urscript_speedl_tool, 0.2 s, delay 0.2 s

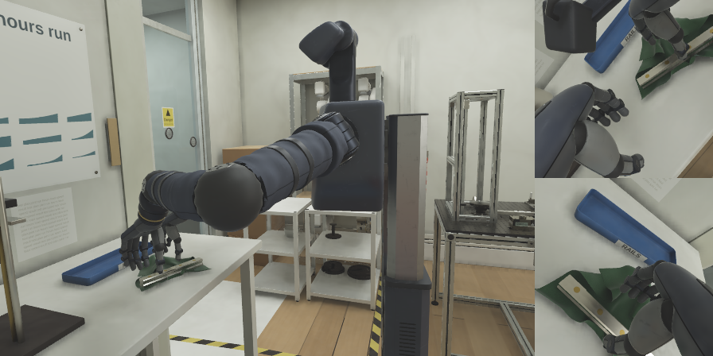R -302 353 971, 0 100 0, -87 0 50, 60, tips 15 9 125, 21 84 125, 4 84 125, -12 85 122, -27 87 109. L -292 317 801, 5 100 -4, 76 -6 -65, 54, tips 15 -12 125, 21 -81 125, 4 -81 125, -13 -82 122, -28 -84 109. Base. Camera 421, -1 14 99, 100 4 0

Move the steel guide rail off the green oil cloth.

speedl(in_tool([-0.010, 0.000, 0.075, 0.00, 0.00, 0.00]), a=5) # right
rq_move(130) # right
set_thumb([0.000, 0.007, 0.000]) # right
set_index([0.000, -0.014, 0.000]) # right
set_middle([0.000, -0.014, 0.000]) # right
set_ring([0.000, -0.014, 0.000]) # right
set_little([0.001, -0.012, 0.000]) # right
speedl(in_tool([0.000, 0.000, 0.000, 0.00, 0.00, 0.00]), a=5) # left
rq_move(112) # left
set_thumb([0.000, 0.000, 0.000]) # left
set_index([0.000, 0.000, 0.000]) # left
set_middle([0.000, 0.000, 0.000]) # left
set_ring([0.000, 0.000, 0.000]) # left
set_little([0.000, 0.000, 0.000]) # left
set_base([0.000, 0.000, 0.00])
